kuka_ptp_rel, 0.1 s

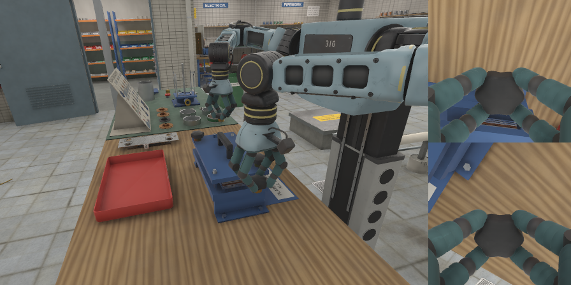R joints 117 68 -120 134 -86 80 -65, 353 -227 1003, 0 0 -100, 61 -79 0, 19, tips 20 -18 129, 19 18 130, -19 17 129, -19 -18 129. L joints 95 63 -97 120 -89 86 66, 410 226 1003, 0 -1 -100, 99 15 0, 20, tips 19 18 129, 19 -19 130, -19 -17 129, -19 17 130. Torso joints 744. Base. Camera 603 631 1291, -23 -88 -41, -96 26 -3

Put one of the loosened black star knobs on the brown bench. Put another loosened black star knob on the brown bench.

R: PTP_REL {A1 -1.93, A2 -0.60, A3 -1.24, A4 -0.71, A5 -2.27, A6 -2.07, A7 11.34}
R: GRIP(4.4)
L: PTP_REL {A1 -0.54, A2 0.02, A3 -2.16, A4 -0.52, A5 -1.15, A6 -2.42, A7 -11.47}
L: GRIP(5.7)
SET_torso({t1 -2.0})
